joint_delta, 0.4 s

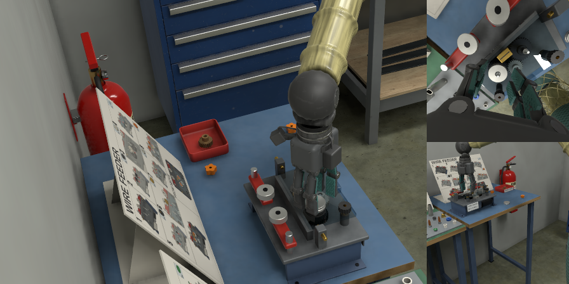R joints 139 20 39 86 -40 -72 111, 808 -124 138, 0 1 -100, -97 -26 0, 51. Torso joints 444. Camera 1400 611 1009, -37 -70 -61, -84 53 -11

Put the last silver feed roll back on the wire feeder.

R527534511522486472439504
